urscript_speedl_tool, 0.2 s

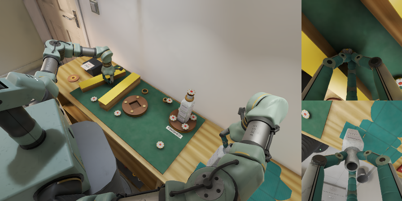R 323 580 284, 0 100 0, 74 0 -67, 23, tips 0 -19 145, 16 11 146, -17 11 146. L -262 855 927, 0 100 1, 56 1 -83, 0, tips 0 7 147, 5 -5 147, -7 -4 147. Base. Camera 898, 3 75 66, 100 -4 0

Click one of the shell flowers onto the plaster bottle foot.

speedl(in_tool([-0.001, 0.002, 0.000, 0.00, 0.00, 0.00]), a=5) # right
rq_move(241) # right
set_thumb([0.000, 0.000, 0.000]) # right
set_index([0.000, 0.000, 0.000]) # right
set_middle([0.000, 0.000, 0.000]) # right
speedl(in_tool([-0.013, 0.038, -0.001, 0.00, 0.00, 0.00]), a=5) # left
rq_move(255) # left
set_thumb([0.000, 0.000, 0.000]) # left
set_index([-0.001, 0.005, -0.004]) # left
set_middle([0.000, 0.000, 0.000]) # left
set_base([0.000, 0.000, 0.00])
